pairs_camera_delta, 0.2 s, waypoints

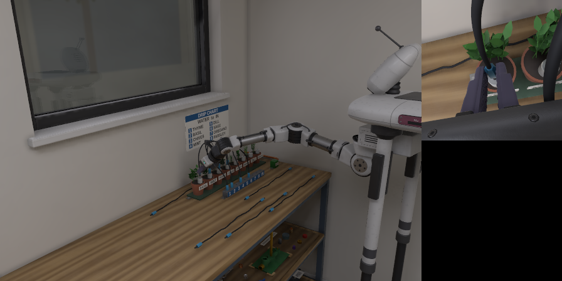R -51 154 1797, -52 58 63, 62 -24 74, 13. Base. Camera 1660, -3 -96 -28

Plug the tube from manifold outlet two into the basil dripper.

position x=-1 y=+6 z=+2 rotation rx=+0.3 ry=-0.1 rz=+0.4 grip=-13 | base forward=+0 left=+0 turn_left=+0.0
